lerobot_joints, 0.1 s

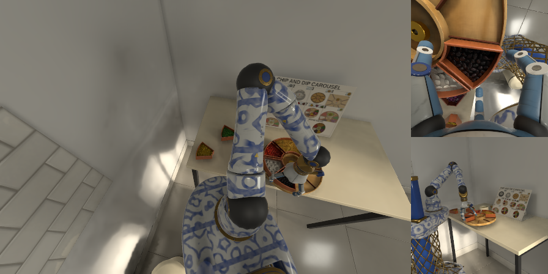R joints 13 52 -73 140 76 50 88, 135 -291 78, 0 -3 -100, -63 77 -3, 126, tips 0 -91 143, 52 30 147, -54 30 146. Torso joints 582. Base. Camera 9 131 775, 55 -16 -82, -27 -96 0
{"j1.pos": 12.7, "j2.pos": 51.7, "j3.pos": -73.1, "j4.pos": 140.3, "j5.pos": 75.5, "j6.pos": 50.2, "j7.pos": 88.2, "grip.pos": 89, "thumb_x.pos": 0.0, "thumb_y.pos": -91.3, "thumb_z.pos": 142.5, "index_x.pos": 52.5, "index_y.pos": 30.2, "index_z.pos": 146.6, "middle_x.pos": -53.8, "middle_y.pos": 30.2, "middle_z.pos": 146.3, "t1.pos": 581.9, "forward.pos": 0.0, "left.pos": 0.0, "turn_left.pos": 0.0}

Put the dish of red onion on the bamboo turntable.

{"j1.pos": 11.1, "j2.pos": 50.2, "j3.pos": -75.2, "j4.pos": 140.3, "j5.pos": 72.8, "j6.pos": 50.6, "j7.pos": 87.3, "grip.pos": 88, "thumb_x.pos": 0.0, "thumb_y.pos": -87.3, "thumb_z.pos": 144.5, "index_x.pos": 53.3, "index_y.pos": 30.3, "index_z.pos": 146.8, "middle_x.pos": -53.8, "middle_y.pos": 31.2, "middle_z.pos": 146.3, "t1.pos": 582.0, "forward.pos": -0.1, "left.pos": 0.0, "turn_left.pos": 0.0}
